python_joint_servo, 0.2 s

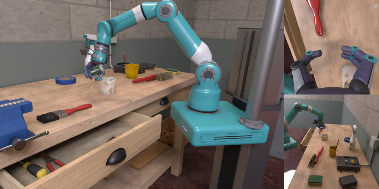R joints 21 32 83 4 65 4, 534 -105 981, 28 22 -93, 59 -81 -1, 42, tips 0 -29 108, 10 28 109, -10 28 110. Torso joints 529. Camera 478 843 1214, -16 -94 -30, -99 16 4
arm.servo_j([0.362, 0.565, 1.443, 0.073, 1.136, 0.077])
arm.gripper.move(0.042)
arm.move_thumb(0.000, -0.029, 0.108)
arm.move_index(0.010, 0.028, 0.109)
arm.move_middle(-0.010, 0.028, 0.110)
torso.move(0.529)

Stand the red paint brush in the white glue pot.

arm.servo_j([0.244, 0.632, 1.395, 0.010, 1.115, 0.183])
arm.move_index(0.010, 0.028, 0.110)
